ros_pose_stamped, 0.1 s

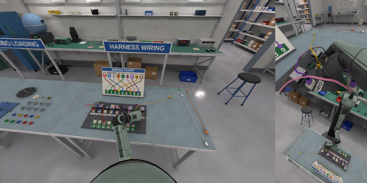R 636 -44 841, 63 -3 -77, 0 -100 3, 12, tips 19 34 149, 20 78 150, 8 53 88, -13 49 79. Base. Head -6 42. Camera 114 -8 1580, 74 -7 -67, -10 -100 0
pose: {position: {x: 0.6359, y: -0.0439, z: 0.8412}, orientation: {x: 0.942, y: 0.005, z: 0.336, w: 0.015}}
gripper: {position: 0.0120}
thumb: {thumb_x: 0.0191, thumb_y: 0.0344, thumb_z: 0.1486}
index: {index_x: 0.0203, index_y: 0.0783, index_z: 0.1503}
middle: {middle_x: 0.0077, middle_y: 0.0526, middle_z: 0.0884}
ring: {ring_x: -0.0133, ring_y: 0.0489, ring_z: 0.0786}
base: {forward: 0.0000, left: 0.0000, turn_left: 0.000}
head: {pan: -0.099, tilt: 0.733}

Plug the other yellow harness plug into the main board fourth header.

pose: {position: {x: 0.6357, y: -0.0438, z: 0.8413}, orientation: {x: 0.941, y: 0.005, z: 0.337, w: 0.016}}
gripper: {position: 0.0119}
thumb: {thumb_x: 0.0191, thumb_y: 0.0349, thumb_z: 0.1489}
index: {index_x: 0.0203, index_y: 0.0777, index_z: 0.1505}
middle: {middle_x: 0.0077, middle_y: 0.0526, middle_z: 0.0899}
ring: {ring_x: -0.0134, ring_y: 0.0487, ring_z: 0.0799}
base: {forward: -0.0001, left: 0.0000, turn_left: 0.000}
head: {pan: -0.100, tilt: 0.733}
